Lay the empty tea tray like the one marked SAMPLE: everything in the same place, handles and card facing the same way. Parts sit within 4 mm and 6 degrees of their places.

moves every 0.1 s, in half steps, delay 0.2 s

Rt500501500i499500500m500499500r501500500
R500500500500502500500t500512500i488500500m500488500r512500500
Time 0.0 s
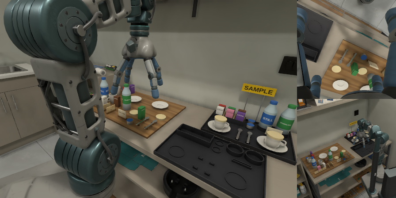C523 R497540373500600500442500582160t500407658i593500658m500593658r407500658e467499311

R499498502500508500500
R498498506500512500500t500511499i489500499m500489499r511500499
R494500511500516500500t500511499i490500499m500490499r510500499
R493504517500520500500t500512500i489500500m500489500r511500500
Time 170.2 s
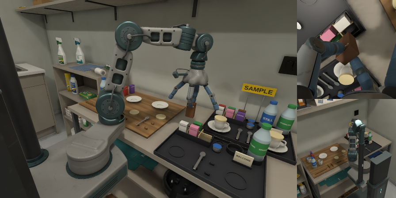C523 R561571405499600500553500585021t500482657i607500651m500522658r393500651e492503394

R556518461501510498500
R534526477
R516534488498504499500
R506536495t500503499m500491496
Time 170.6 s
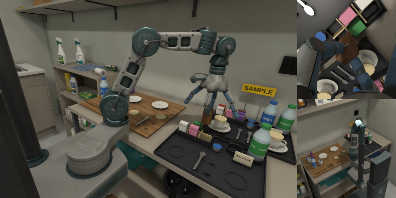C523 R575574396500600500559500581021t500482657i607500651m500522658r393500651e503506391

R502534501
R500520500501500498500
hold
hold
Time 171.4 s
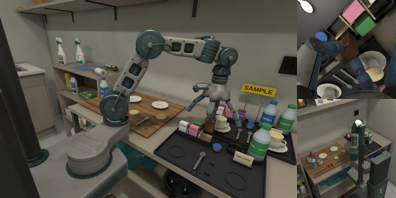C523 R576582394500600500559500580021t500481658i607500651m500521657r393500651e504507391

R500540500
R500540500
R500534500
R500526500
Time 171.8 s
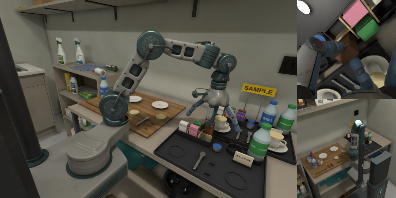C523 R576590394500600500559500581021t500481658i607500651m500521657r393500651e506508391

R500514500
hold
hold
hold
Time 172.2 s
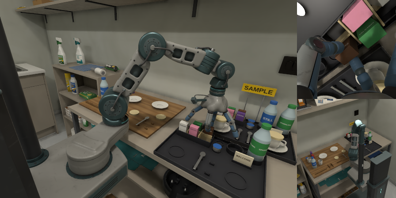C523 R576594394500600500559500581021t500481658i607500651m500521657r393500651e507509391

Rt500502499m500496498
Rt500499500m500499500
Rt500498500m500502500
Rt500496500m500504500
Rt500489499i505500497m500511499r495500497
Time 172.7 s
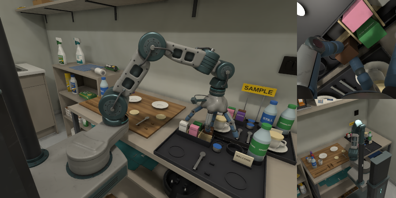C523 R576594394500600500559500581023t500479658i607500651m500522658r393500651e506509391

Rt500480499i510500494m500519499r489500493
Rt500484500i513500491m500515500r488500491
Ri511500492r489500491
Rt500498500i508500493r493500494
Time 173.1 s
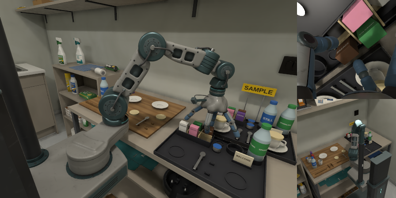C523 R576594394500600500559500581056t500462658i615500645m500537657r384500645e506509391

Rm500501500r495500496
R500492500i503500497
R500478500
R497466503r499500499
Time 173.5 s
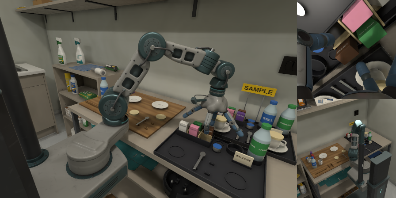C523 R576594394500600500559500581061t500460658i623500639m500540657r377500639e506509391

R491460510
R478460522500498500500
R462462540
R446468556499498502500
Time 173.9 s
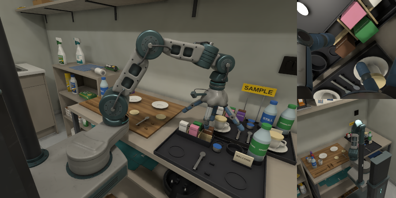C523 R574586397500600500559500581061t500460658i624500638m500540657r376500638e503507392

R436476568500496500500
R435488567
R441500561
R456510547499498502500
